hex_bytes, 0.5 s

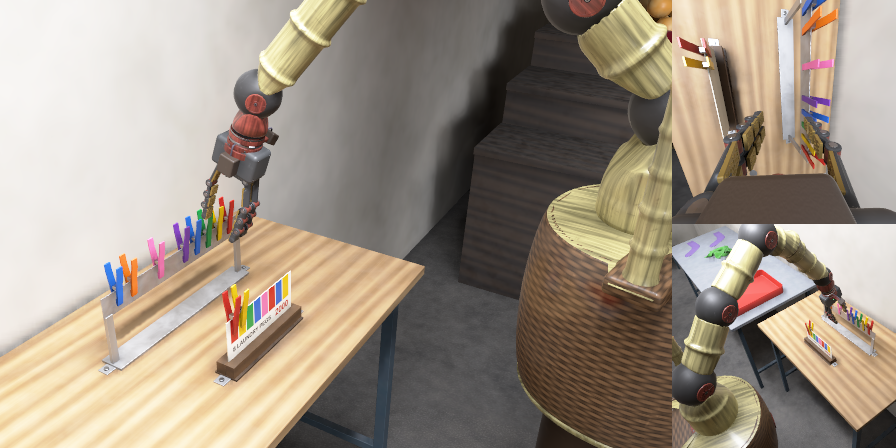R -201 589 1138, -28 95 15, -83 -32 46, 64. Camera 819, 1 46 89, 100 -3 0

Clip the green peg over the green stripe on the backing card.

576B0B9517D47FD80D82E
